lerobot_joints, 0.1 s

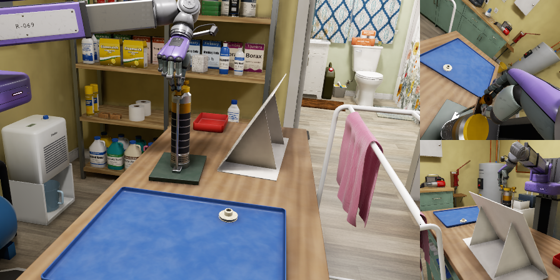R joints -26 97 159 -35 -114 111, 629 163 286, 0 0 -100, -8 -100 0, 21, tips 15 29 122, 24 65 123, 6 64 122, -9 31 76, -18 31 67. Torso joints 705. Base. Camera 908 -838 503, -17 92 -34, 98 19 5
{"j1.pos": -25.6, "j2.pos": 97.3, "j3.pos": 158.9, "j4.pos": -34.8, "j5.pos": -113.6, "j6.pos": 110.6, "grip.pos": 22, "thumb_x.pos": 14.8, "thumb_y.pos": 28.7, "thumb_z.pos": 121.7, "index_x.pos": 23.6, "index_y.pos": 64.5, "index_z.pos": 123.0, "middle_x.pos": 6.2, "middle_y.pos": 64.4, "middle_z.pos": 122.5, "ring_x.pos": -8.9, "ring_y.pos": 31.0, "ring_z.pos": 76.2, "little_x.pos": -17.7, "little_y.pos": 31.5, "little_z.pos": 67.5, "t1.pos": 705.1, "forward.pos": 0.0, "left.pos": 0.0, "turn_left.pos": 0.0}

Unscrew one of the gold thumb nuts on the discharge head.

{"j1.pos": -26.2, "j2.pos": 97.8, "j3.pos": 128.6, "j4.pos": -36.9, "j5.pos": -105.0, "j6.pos": 96.7, "grip.pos": 7, "thumb_x.pos": 15.9, "thumb_y.pos": 39.9, "thumb_z.pos": 118.4, "index_x.pos": 22.7, "index_y.pos": 59.4, "index_z.pos": 122.0, "middle_x.pos": 6.2, "middle_y.pos": 60.4, "middle_z.pos": 121.5, "ring_x.pos": -8.9, "ring_y.pos": 30.0, "ring_z.pos": 72.3, "little_x.pos": -15.7, "little_y.pos": 31.5, "little_z.pos": 63.6, "t1.pos": 705.2, "forward.pos": 0.0, "left.pos": 0.1, "turn_left.pos": 0.0}
